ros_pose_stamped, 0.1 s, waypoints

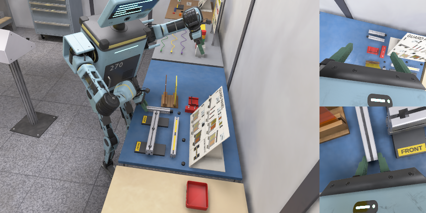R 278 53 20, 40 31 -86, 64 -77 2, 30. L 402 386 412, 34 34 -88, 63 -77 -5, 110. Base. Camera 1202 -784 1043, -54 56 -63, 68 73 6
right_pose: {position: {x: 0.2783, y: 0.0532, z: 0.0198}, orientation: {x: -0.907, y: -0.332, z: -0.248, w: 0.080}}
right_gripper: {position: 0.0296}
left_pose: {position: {x: 0.4022, y: 0.3857, z: 0.4123}, orientation: {x: -0.914, y: -0.320, z: -0.223, w: 0.107}}
left_gripper: {position: 0.1100}
base: {forward: 0.0000, left: 0.0000, turn_left: 0.000}

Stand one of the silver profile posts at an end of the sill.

right_pose: {position: {x: 0.2787, y: 0.0536, z: 0.0322}, orientation: {x: -0.907, y: -0.331, z: -0.248, w: 0.080}}
right_gripper: {position: 0.0000}
left_pose: {position: {x: 0.4022, y: 0.3857, z: 0.4123}, orientation: {x: -0.915, y: -0.321, z: -0.222, w: 0.103}}
base: {forward: 0.0004, left: -0.0004, turn_left: 0.001}
